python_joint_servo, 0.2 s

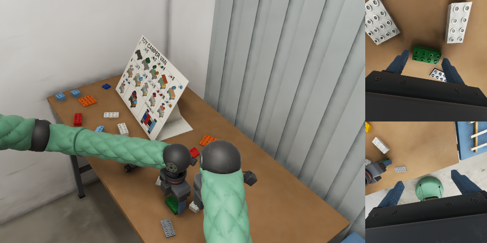R joints 63 36 -63 109 -108 106 -115, 732 -107 256, 0 0 -100, 0 -100 0, 110. L joints 39 28 -51 97 48 -101 56, 754 122 34, -1 0 -100, 13 -99 0, 77. Torso joints 729. Base. Camera 407 -499 993, 38 66 -65, 89 -46 5
right.servo_j([1.099, 0.621, -1.103, 1.895, -1.893, 1.847, -2.004])
right.gripper.move(0.110)
left.servo_j([0.687, 0.497, -0.887, 1.696, 0.829, -1.769, 0.980])
left.gripper.move(0.077)
torso.move(0.729)
base.move(0.000, 0.000, 0.000)

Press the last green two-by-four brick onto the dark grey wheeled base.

left.servo_j([0.678, 0.493, -0.893, 1.682, 0.817, -1.750, 0.973])
